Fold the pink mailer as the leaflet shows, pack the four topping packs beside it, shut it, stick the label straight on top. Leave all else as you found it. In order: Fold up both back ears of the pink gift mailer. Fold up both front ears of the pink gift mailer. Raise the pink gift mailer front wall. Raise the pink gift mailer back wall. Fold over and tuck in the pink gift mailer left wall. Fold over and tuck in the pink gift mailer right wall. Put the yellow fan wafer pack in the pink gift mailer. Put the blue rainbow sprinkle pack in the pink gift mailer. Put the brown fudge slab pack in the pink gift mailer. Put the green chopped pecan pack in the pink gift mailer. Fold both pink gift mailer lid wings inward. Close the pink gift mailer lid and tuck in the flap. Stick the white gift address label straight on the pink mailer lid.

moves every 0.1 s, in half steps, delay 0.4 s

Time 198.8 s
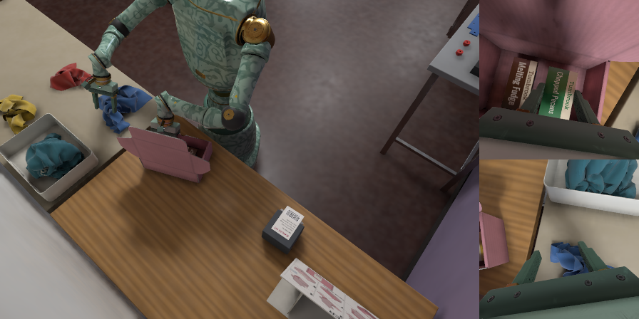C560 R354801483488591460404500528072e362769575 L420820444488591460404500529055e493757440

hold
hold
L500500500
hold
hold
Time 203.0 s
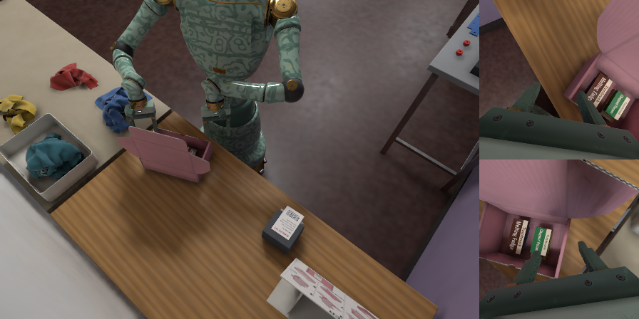C560 R402801451506591458401500486072e371769538 L477801449505591458401500486071e546747464

hold
R484460497504488502496 L499474488498514496497
R470418494508474507493 L496448476498530494495
R461396489509468509500 L494436470499536492500
R463398490511466509496 L496438472499536492497
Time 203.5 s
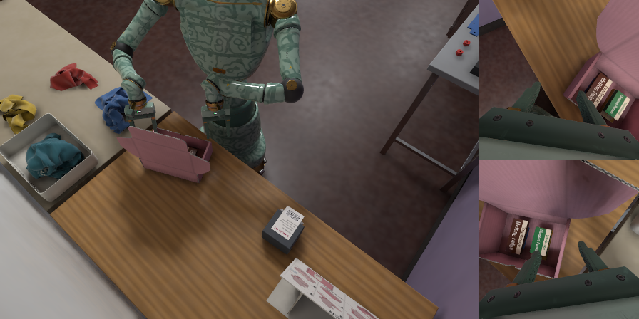C560 R402801451506591458401500486072e371769538 L476801449506591458401500487071e545747464

R461398489512466507500 L496438470499536492500
R460398491512468507496 L496436472499538492497
R460398491511468509500 L494436472499536492500
R462400492511468509497 L496438472499536492500
R465408490509466509500e511428461 L496438470499536492500
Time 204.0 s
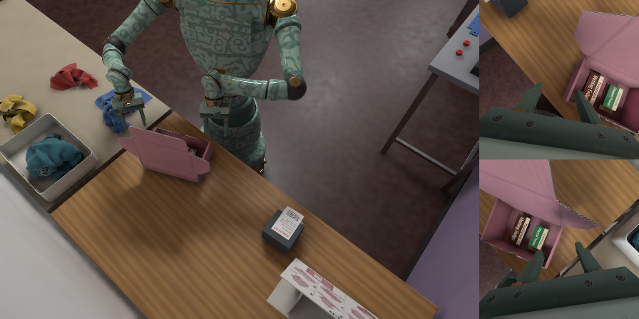C560 R395783449509593466406496466061e366757532 L475789443500590457401505510063e548741463

R467418488510466507500e518438463 L496440470497536492495
R473440486510466507500e522444463 L494444474499536492500
R481464483508464507496e522452469 L494452474501536492500
R491496479506464504500 L492458473501536492500
R500526476506464502500 L492464475501538492497
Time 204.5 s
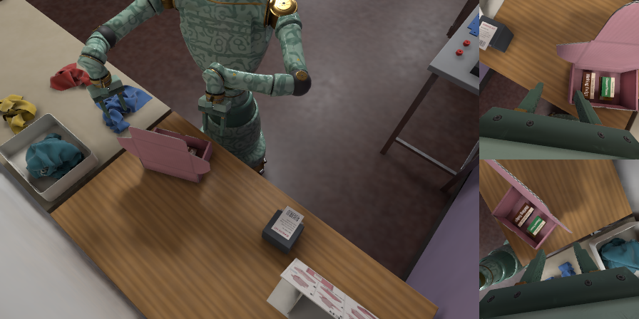C560 R385757447511597478421495439054e366737522 L474773436492590457410512542060e550734462

R510560475504464500500 L492472475503538492500
R518584471502464498500 L491478477502536494500
R524600471502466498500 L491486477502536494500
R524596473502468498500 L491492479505536492500e484512501
R515562483500480500500 L491498479507536492500
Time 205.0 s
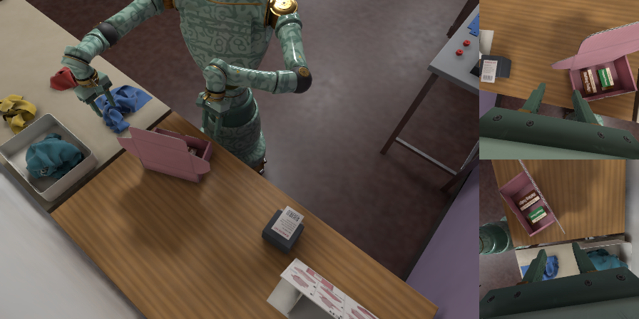C560 R380751442513599489445498417050e373728513 L472761428485591461429517569052e550730461

R506524494 L491504481507536492500
R500504500 L491510483506536494500
L491516483506536494500
L491522483508536493500
L491526481508534493500
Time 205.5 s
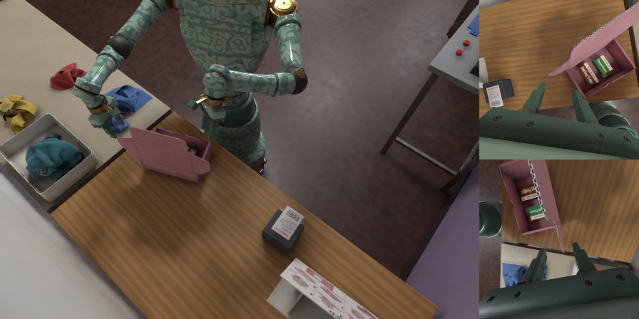C560 R385772435517598496471502404050e383737507 L470758422479594472457517589052e546731461

L489528483508534493500
L491528483508536493500
L491528485508536493500
L491528483508534493500
L491528483508534493500
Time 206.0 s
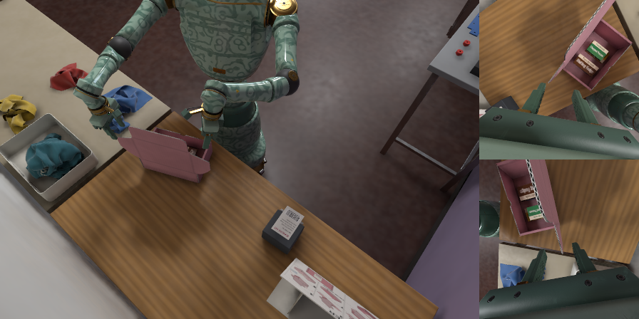C560 R385773435517599495470501404050e383737507 L467763417477596486488511599052e538733461

L493526486508532493500
L497516492504522496500
hold
hold
hold
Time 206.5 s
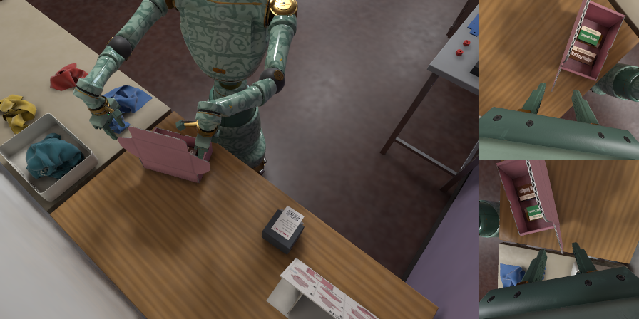C560 R385773435517599495470500405050e383737507 L465771413481598502521502598052e525732462

hold
hold
R504520500 L498520500
R506540498 L494542500
R508554497 L492554499502500500500
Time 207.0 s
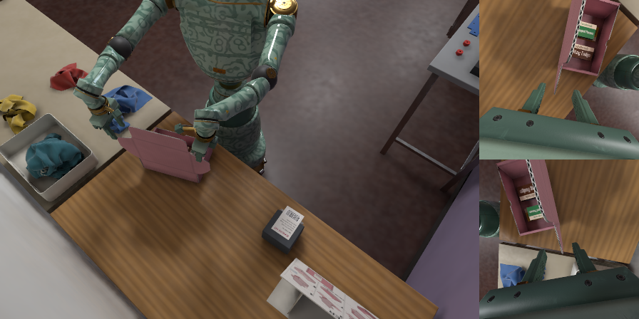C560 R385773435517599495470500404050e383737507 L464773412483598506530500595052e520730463

R506548496 L492550499
R506530500 L496530500
hold
hold
R500498500500500500460 L500500500500500498460
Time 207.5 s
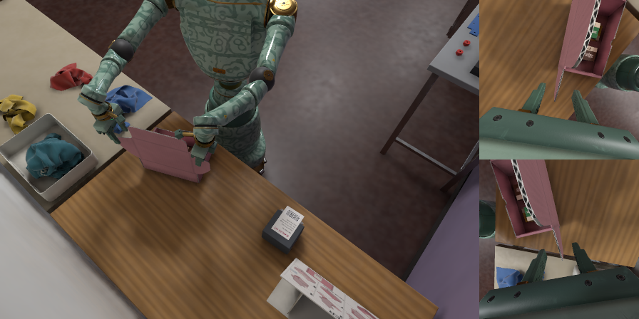C560 R386781434517599496470501405050e384741507 L463781411483598507530499595052e518733464

R500500500500500500460 L500500500500500498460
R500500500500500500460 L500498500498500500460
R500498502500500500486
L502500502500500500500
L500500502502500500472
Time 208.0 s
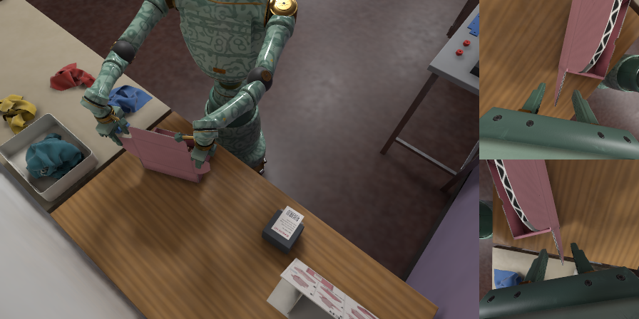C560 R387784434517599496470501404029e385743507 L462784411484598507530498595052e516734465

L500498502
hold
R502498502500502500500 L502498502498498500500
R503498508498516500500 L501498508498484502500
R507498514498530500500 L503498514498470502500
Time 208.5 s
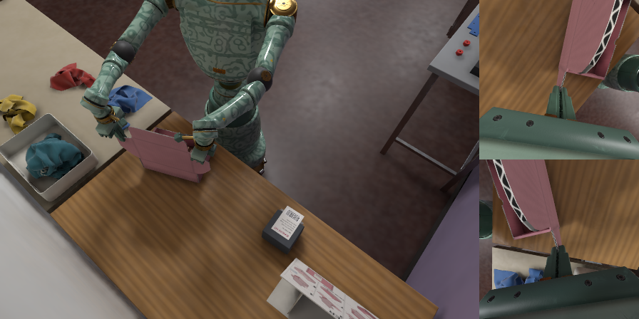C560 R387784434517599496470501404002e385743507 L462784411484598506530499595002e516734465

R509498519496536500500 L503498518496462502500
R509500517496538500500 L503498520496462502500
R509500517496538500500 L501498520498462504500
R511500517496540500500 L501500520498462504500
R511500517496540498500 L499500520496460504500
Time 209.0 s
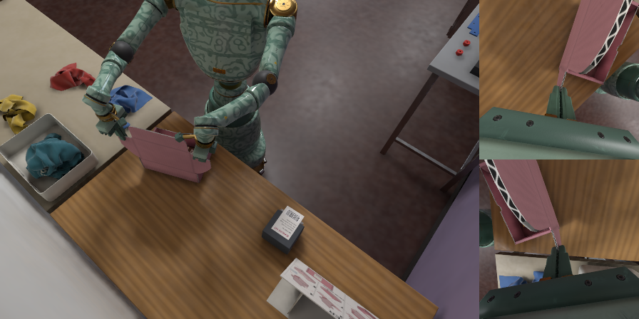C560 R388784436515599492457499410002e382745510 L463784413483599502516501599002e521737464

R513500517494538498500 L499500522496460504500
R513500515494538498500 L499500522498460506500
R513502515494538498500 L497500520498462506500
R513502513496538498500 L495500518498462506500
R513502513496538498500 L495500518496462506500
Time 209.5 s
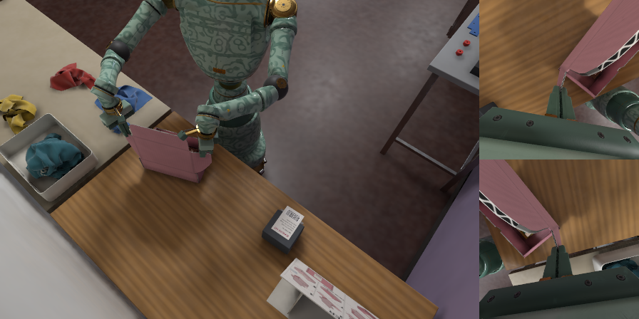C560 R390784440511598483429495430002e376751517 L463784418482598492481505598002e531742463

R515502511494538498500 L495500518496462506500
R515502511494538498500 L495500518496462506500
R515502511494538496500 L493500518497462508500
R513502511494538496500 L491500515497462508500
R513502509494538496500 L491502515497462508500
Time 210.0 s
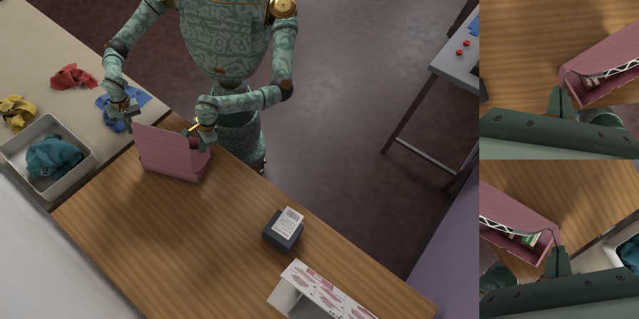C560 R393785443505597475409493458002e372754523 L462785422483597482449507586002e536744463

R516504507494538496500 L491502515497462508500
R516502505494540496500 L491500513497460508500
R514502505496536496500 L491500511498464506500
R508500503498522496500 L496498506498476504500
hold
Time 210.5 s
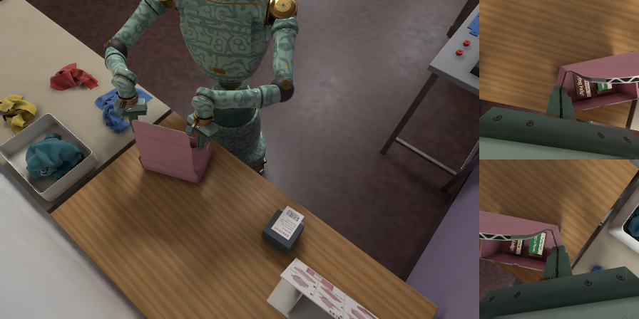C560 R397785445497595469401495491002e371756525 L460786426485595474422505563002e536745464

L500498500
R500500502500502500500
hold
hold
hold
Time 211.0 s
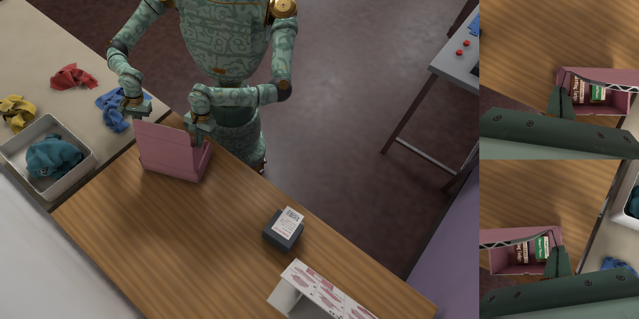C560 R399786446494594468401497512002e372756525 L459786428488595470411503545002e535745464

hold
L502498500
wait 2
R506500502498516498500 L498498504498484504500
R510502503496532496500 L493498508497468508500
R514502503492538495500 L491500511495460510500
R514504507490536495500 L493502512493462510500
R511512515482528499500 L497508518485472511500
R511518523474516502500 L502514524475482512500
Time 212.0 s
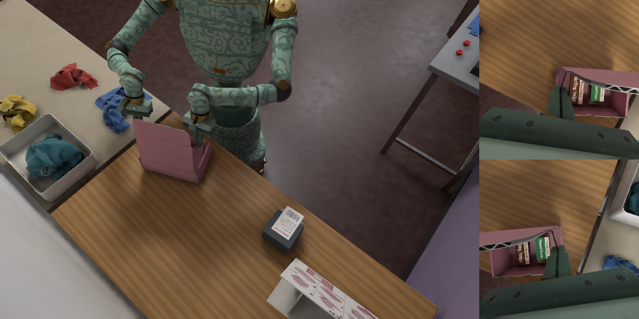C560 R400786446492594467402498519002e372756525 L458786429489594469408502539002e534745464

R508524531467506508500 L510522531469492512500
R508528535467500510500 L512524533465500510500
R506532534467498512500 L514528531463504508500
R504534532465496514500 L514530529461504508500
R502536530467494516500 L514532527463506508500
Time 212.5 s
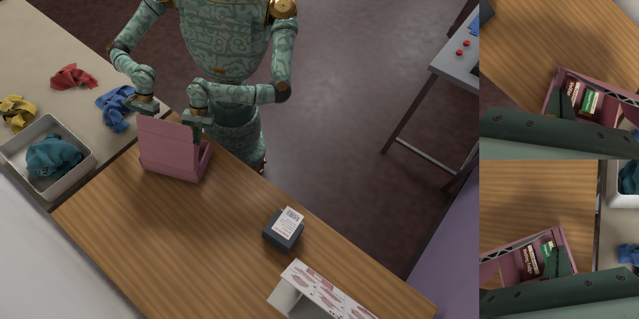C560 R404788449484587454408504540002e372760528 L457789433489588454402496517002e534748465

R500538528467494516500 L512534525461506508500e523536518
R500540526467496516500 L511536523463504508500e515534519
R501542522465498514500 L511538519461502508500e509538523
R501540520465498514500 L509540517461500510500e504540526
R501542520465500514500 L509542517461500510500e498540528
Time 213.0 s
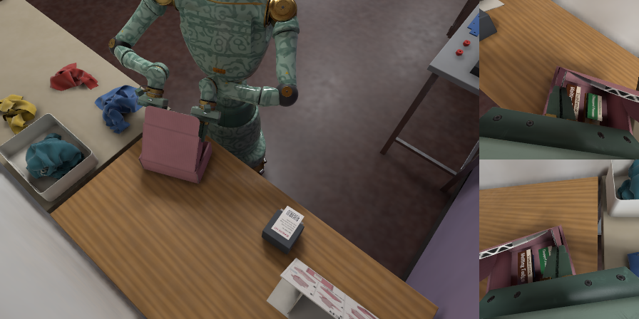C560 R405796457477566429406504534002e368769545 L460797440480567429403496524002e542758469

R501544516465500514500 L507542514461500510500e494540528
R501542512467500512500 L507540510463502510500
R499528508480500507500 L506526506478500507500
R500510504494500502500 L504508502
R496488500512502493500 L500486498512498501500
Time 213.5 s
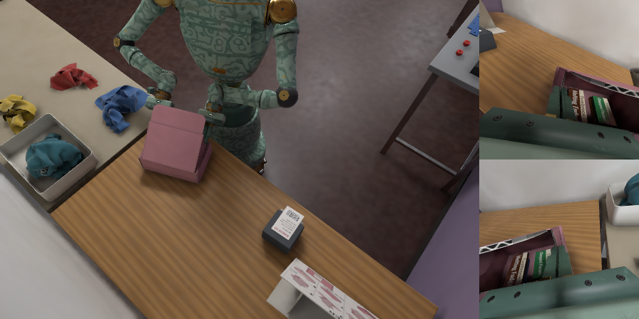C560 R406807461473537411405502530002e368775558 L462807445474538411404498527002e544767474

R496472496525504488500 L498470494526496498500
R497464492531504486500 L499462490532496496500e509472479
R495464490531504486500 L499462488530496494500e505468478
R495464488531502488500 L497462486530498494500e503468478
R495464488527502490500 L497462486528498494500e501470482
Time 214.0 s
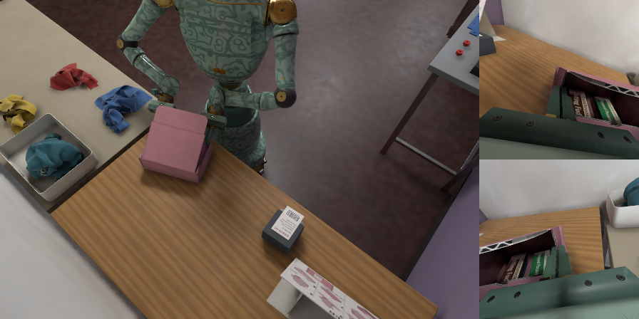C560 R406809462472530409405502530002e370778561 L462810446473531409404498528002e543771477

R497476492516500493500 L499474492518498495500
hold
hold
hold
R498498500500502500526 L502498500500500502526
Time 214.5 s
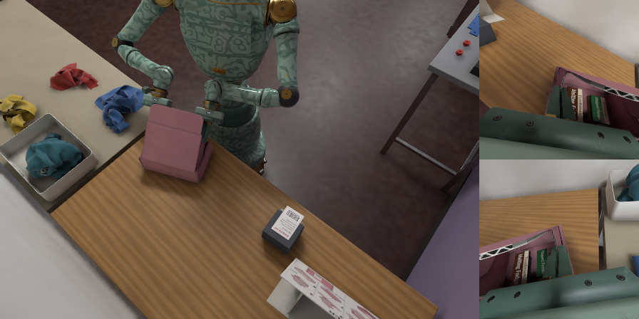C560 R406800459476557421405504532002e368774554 L461801443477557421403497526002e544763472

hold
hold
hold
R501490512500496502500 L505490512498502498500
R502476530502492506500 L514472533497506492500
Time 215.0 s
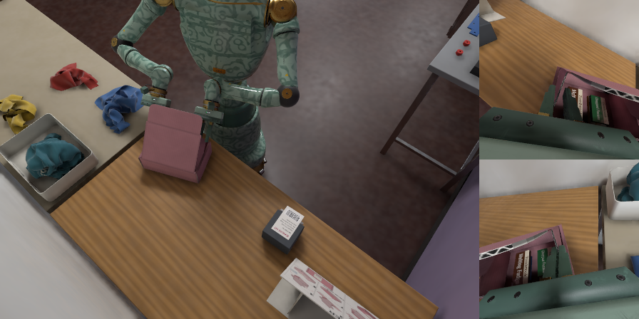C560 R406800459476558422405504532017e368773553 L461800443477558422403496526028e544762471

R499472540503484510500 L515462543495514486500
R492484536507478510503e458456523 L508464537491524483500e513480489
R484498525513472509504 L500470524489530481503e515466481
R479508515516468507500 L495476516489532481500e515460479
R477512513516466507503 L493478514489534481500
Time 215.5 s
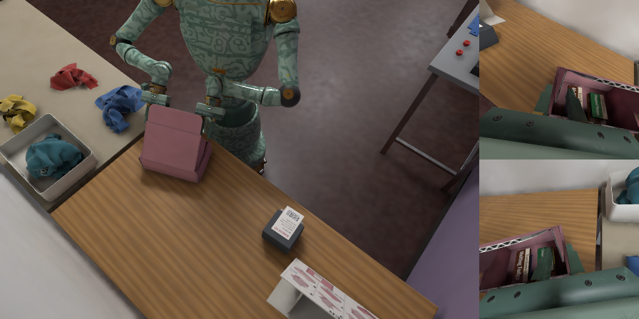C560 R406797463477558422404501529028e366772555 L463796447476557421404500529028e546763472

R475512514516466507500 L493478514489534481500
R475512514518466507500 L493476516489532483503
R479512511516466507500 L493476514489532483500
R484512507516466507504 L495478514489534481500
R488512505514466507500 L495478514489534481500e515448485
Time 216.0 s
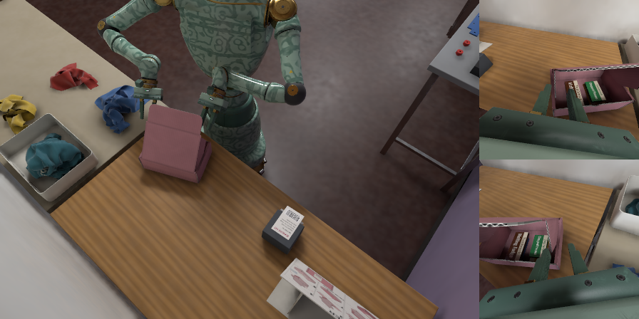C560 R401798468493565425400491502035e356759561 L462790452464555425417519553031e549755468

R490512501514464505500 L493478514489532483503
R494512500514464505500 L493478516489532483500
R498512496512464505504 L493478516489534481500
R503512492510464505500 L495478516489534481500
R505512490510462503500 L495480516489532481503
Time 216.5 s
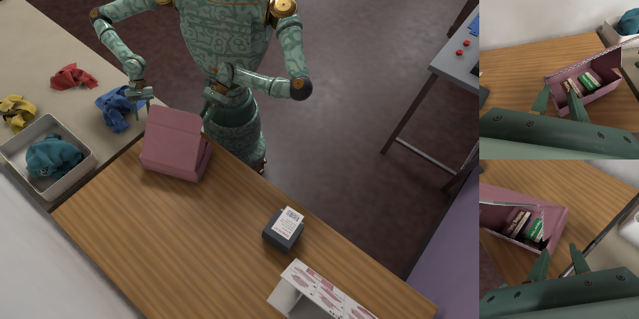C560 R397801471510575435405487470039e350748565 L461784456451554432441536572037e553744464

R505510488512462503500 L495478516489532481500e510448495
R507510486512462503503 L495478516489534481500e510446497
R509510485510464503500 L495478514489534483500e512448499
R511510485508464503500 L493480516489532483500e506450498
R509510487510464503500 L489478515489532483500
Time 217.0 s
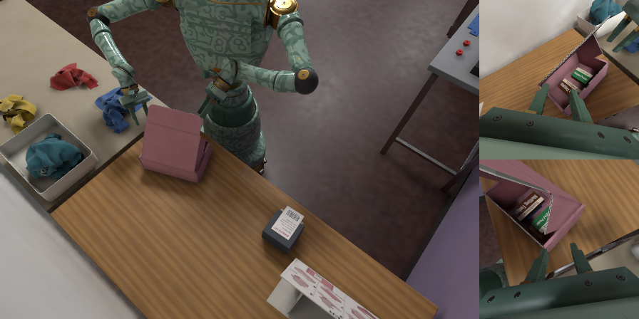C560 R396805469527581449421489440043e350745561 L459779460441557442471551581040e556733462

R507510486510462501503 L481476513489534481504
R507510486510462501500 L471472508489534481500
R509510485510464503500 L450468497493526486500
R507510486510464503500 L423466483497514492500
R505508488506472502500 L425472481
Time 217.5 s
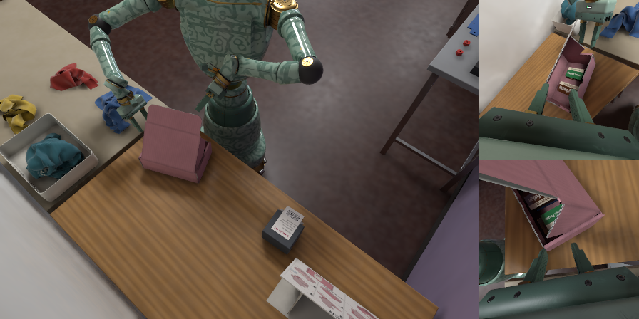C560 R399808465539586467445494417049e352746551 L457773463435561455504562579040e557720462

R502504494504486500500 L456484491
hold
R502496502500500502500 L504498500
hold
hold
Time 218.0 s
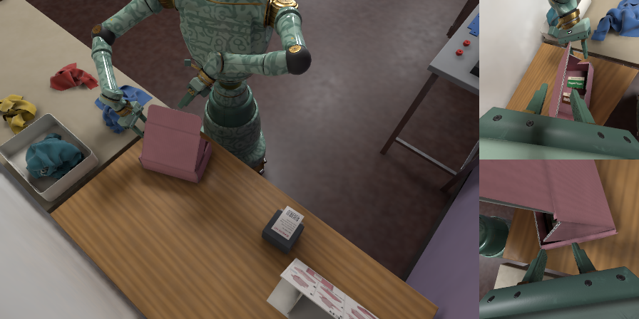C560 R400810461545588486471500404049e358748538 L442766461434565463522564574044e545707462

hold
hold
L500500500
L500502500
hold
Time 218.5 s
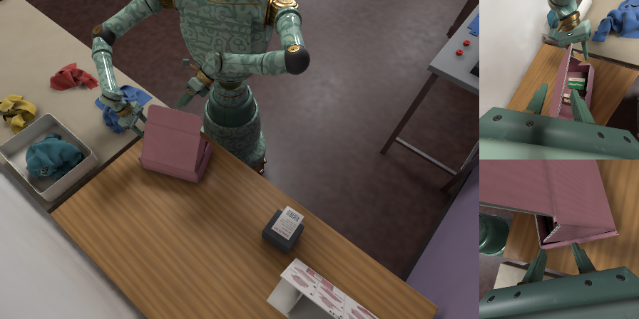C560 R400810461545588487472500404049e359748537 L442766461434565462521564574044e544707462

hold
hold
R498502502500502500500 L505512512490502501500
R498506504 L507524520482504505500
R502514504500502500500 L501526516484504505500
R506520500 L494520502
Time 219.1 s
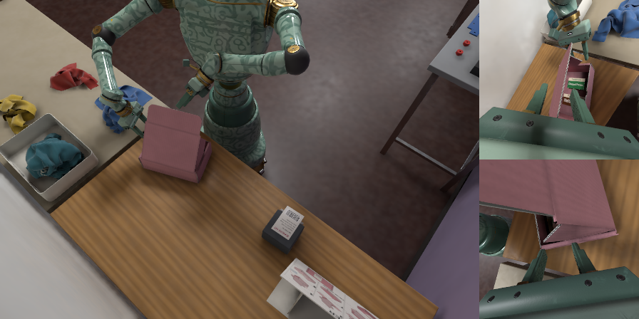C560 R400810461545588487472500404049e359748537 L442766461434565462521564574044e544708461

R504522498 L483522487498500502500
R502518500 L475528480
R502516500 L473530476e478520499
R504512500 L475528478e480514499
R502508500 L485516487
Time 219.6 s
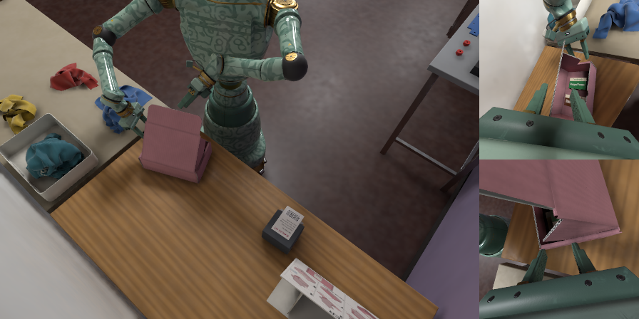C560 R400813462545588486471500404049e359750538 L442771463432560458521571567044e543714460

L494506496
L500500500
hold
hold
R502508500
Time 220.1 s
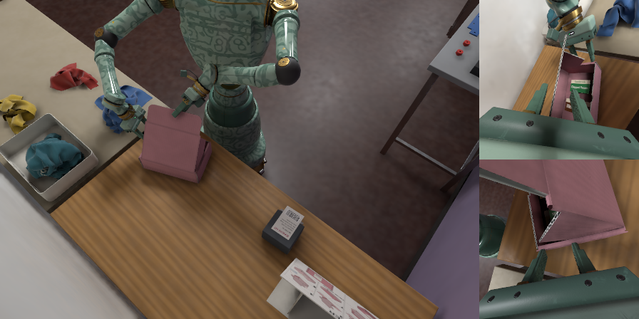C560 R401816461545588486471500404049e360751537 L436778458431559458521572567044e538719460

R502512500
R502514500
R500518500
hold
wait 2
L498500498500500500460
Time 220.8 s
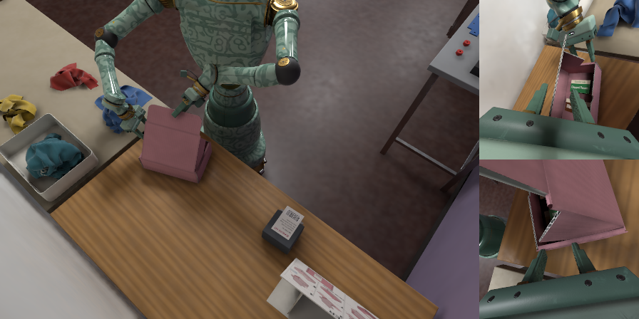C560 R401816461546588486471500404049e360751537 L436778458431559458521572567044e538719460

L498500498500500500460
L500500498500500500471
hold
L500504498492500501500
L500506498480500505500
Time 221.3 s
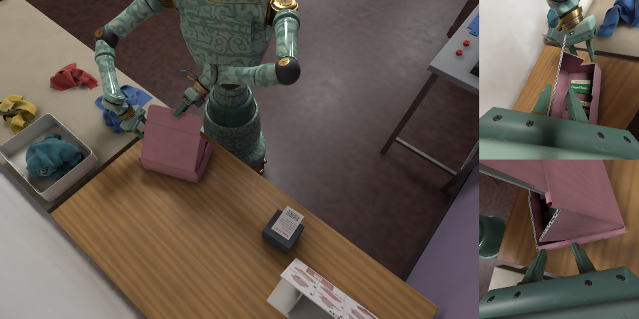C560 R401816461546588486471500404049e360752537 L436778458431559458520572567014e538719460

L500508498469500508500
L500508498465500510500
L500508498463500512500
L500508496463500512500e492552507
L498508496463500512500e490548507
